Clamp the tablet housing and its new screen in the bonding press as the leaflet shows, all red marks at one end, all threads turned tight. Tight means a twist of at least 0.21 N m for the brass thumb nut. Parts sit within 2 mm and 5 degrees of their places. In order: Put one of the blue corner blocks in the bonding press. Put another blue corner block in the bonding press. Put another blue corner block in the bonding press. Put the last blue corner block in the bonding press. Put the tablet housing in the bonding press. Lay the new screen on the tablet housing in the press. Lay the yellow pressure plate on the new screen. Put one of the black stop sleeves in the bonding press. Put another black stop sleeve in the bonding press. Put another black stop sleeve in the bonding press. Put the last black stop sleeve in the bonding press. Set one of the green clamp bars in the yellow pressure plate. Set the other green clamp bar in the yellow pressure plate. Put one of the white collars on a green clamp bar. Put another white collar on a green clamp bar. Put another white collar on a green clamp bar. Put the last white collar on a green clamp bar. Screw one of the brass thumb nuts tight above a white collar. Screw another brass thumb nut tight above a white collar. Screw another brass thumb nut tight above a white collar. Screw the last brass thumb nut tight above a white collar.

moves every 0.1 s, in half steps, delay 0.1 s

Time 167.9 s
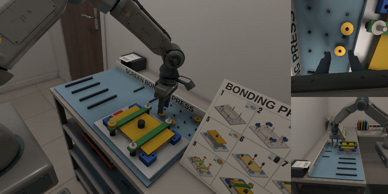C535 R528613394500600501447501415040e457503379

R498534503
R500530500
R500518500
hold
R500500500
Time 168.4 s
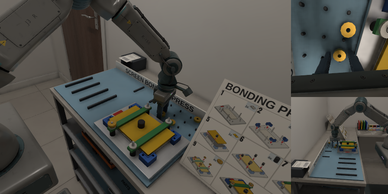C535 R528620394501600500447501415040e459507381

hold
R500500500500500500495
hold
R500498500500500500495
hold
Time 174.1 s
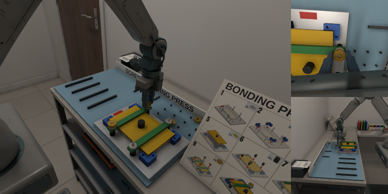C535 R512605390501600500569499572029e462485349

R499502502502620501500
R499502502502618501500e477504537
R499502502500618500500
R499502502499620502500
R499502502500620500500
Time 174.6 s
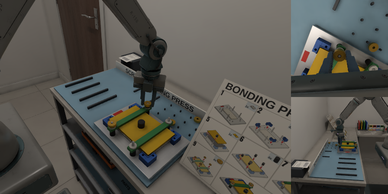C535 R512605390501600500595499469029e455486358

R499502502500620500500
R499502502500620500500
R499502502500618500500
R499502502502618501500
R499502502500620500500
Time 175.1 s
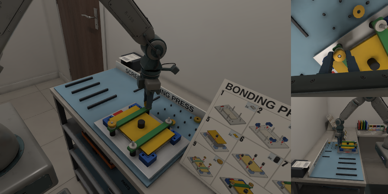C535 R512605390501600500513500401029e450487367

R499502502500620500500e474518541
R499502502500618500500
R500502500500618500500
R500502500500620500500
R500502500500620500500
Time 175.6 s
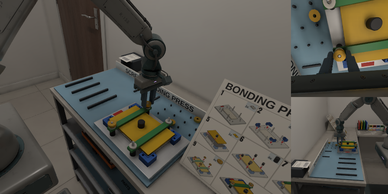C535 R512605390500600500416500445029e443492377

R500502500500618500500
R498502499500618500500e476530542
R498502499500620500500
R498502499500620500500
R498502499499618502500e478540539
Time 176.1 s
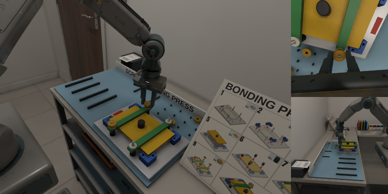C535 R512605390501600501415500552029e437499387

R498502499499618502500e475548543
R498502499500610500500
R497502500500570500500
hold
R497502500499504502500
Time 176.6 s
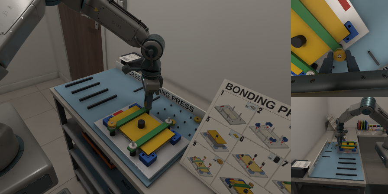C535 R512605390501600501484499599029e432508396

hold
hold
R500502500500498500510
R500500500500490500500
R501500498500450500500
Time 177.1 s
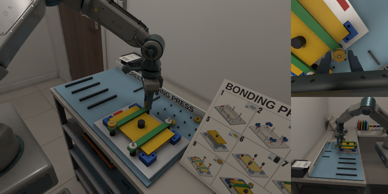C535 R512605390501600501484499599039e432508396

R501500498500406500500
R501500498500386500500e518470473
R500500500500382500500
R500500500500382500500
R500498500500382500500
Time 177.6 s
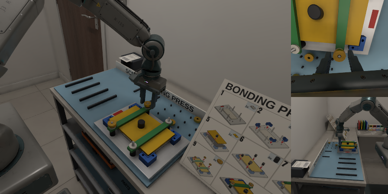C535 R512605390500600501412500548039e436502390

R500498500500382500500
R500500500500382500500
R500500500500382500500
R500500500500382500500e519480469
R500500500500382500500
